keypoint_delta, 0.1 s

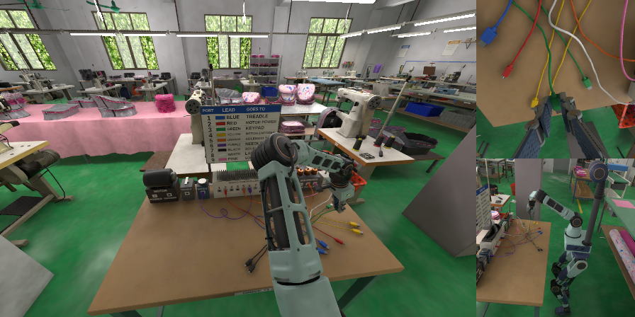R 482 604 520, 35 93 9, -22 -2 98, 17. Base. Head -6 32. Camera 722, 0 53 85, 100 0 0

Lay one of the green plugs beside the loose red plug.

R498501465493500492511500460 B500500500 E500499
